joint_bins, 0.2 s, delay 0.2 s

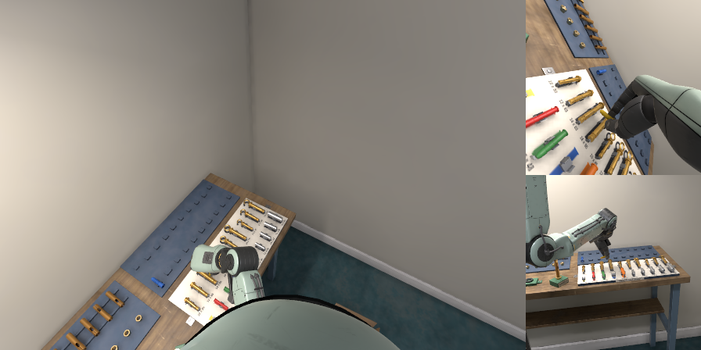R joints -29 -12 114 32 -72 -76, 371 281 95, 30 9 -95, -12 99 5, 0, tips 20 43 148, 22 66 151, 8 54 76, -13 51 68. Torso joints 824. Base. Camera 105 21 951, 63 18 -76, 27 -96 0

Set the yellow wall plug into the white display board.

132 130 124 141 93 85 1 128 128 128 128 128 128 128 128 128 128 128 128 128 128 128 128
